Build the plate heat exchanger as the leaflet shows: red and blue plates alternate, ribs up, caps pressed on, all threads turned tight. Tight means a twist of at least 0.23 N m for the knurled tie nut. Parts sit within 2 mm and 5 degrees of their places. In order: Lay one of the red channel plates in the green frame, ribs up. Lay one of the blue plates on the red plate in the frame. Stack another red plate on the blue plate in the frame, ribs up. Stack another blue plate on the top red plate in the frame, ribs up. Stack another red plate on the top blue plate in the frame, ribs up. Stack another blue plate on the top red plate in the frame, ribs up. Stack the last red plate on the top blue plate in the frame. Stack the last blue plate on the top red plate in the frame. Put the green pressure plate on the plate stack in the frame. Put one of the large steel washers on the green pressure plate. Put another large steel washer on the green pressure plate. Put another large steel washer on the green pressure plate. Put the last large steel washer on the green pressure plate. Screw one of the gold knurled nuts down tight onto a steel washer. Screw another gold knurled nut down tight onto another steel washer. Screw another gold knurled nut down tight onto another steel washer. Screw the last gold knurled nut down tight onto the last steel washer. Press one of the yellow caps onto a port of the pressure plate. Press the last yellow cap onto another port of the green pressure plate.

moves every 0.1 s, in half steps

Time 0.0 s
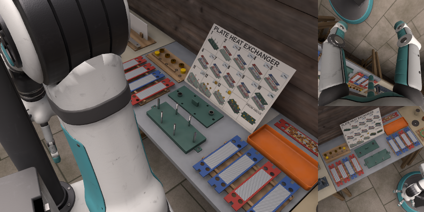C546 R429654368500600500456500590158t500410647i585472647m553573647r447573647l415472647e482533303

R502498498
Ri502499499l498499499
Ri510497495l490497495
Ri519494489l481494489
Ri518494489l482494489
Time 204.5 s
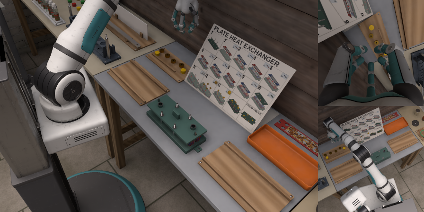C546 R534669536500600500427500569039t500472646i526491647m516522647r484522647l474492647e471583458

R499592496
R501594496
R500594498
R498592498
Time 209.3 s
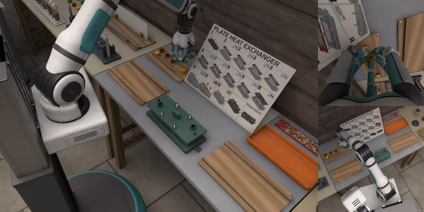C546 R531696515500600501414500551022t500481647i518494647m511516646r490514647l482494646e472578451

R488488390498468500500
R488492390500468500500
R488496392500468500500
R488498392498468500500
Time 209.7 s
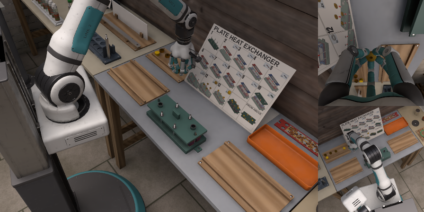C546 R529695491500600501404500528022t500481647i518494647m512515646r490514647l482494646e468568439

R488498392498468502500
R488498390498468502500
R486498390498468500500
R487498394500468500500
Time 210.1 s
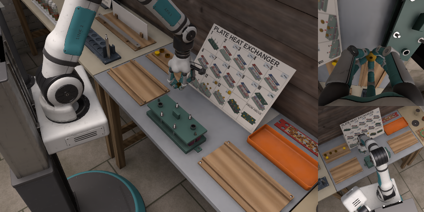C546 R526695467500600500400500504022t500481647i518494647m512515646r490514647l482494646e463562427

R488498405500472500500
R492500417498476500500
R493504444498484500500
R497508471500492500500
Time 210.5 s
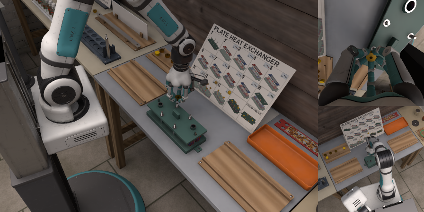C546 R524695450500600500401500486022t500481646i518494647m512515646r490515647l482494646e460559420

R498506489500496500500
hold
R498498498498500500500
hold
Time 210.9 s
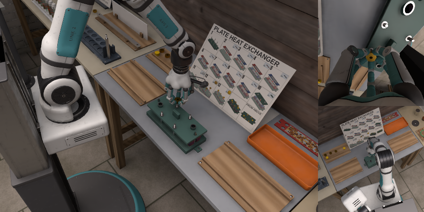C546 R524696449500600500401500484022t500481647i518494647m512515646r490515647l482494646e461559420

hold
hold
R500502498
R500508498
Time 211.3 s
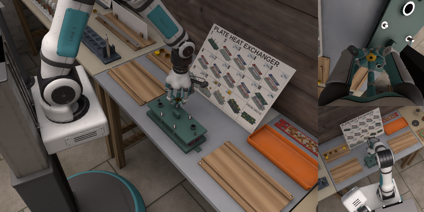C546 R524697449500600500401500484022t500481647i518494647m512515646r490515647l482494646e461559420

R498510498
R498508498
R498508498
R500508498
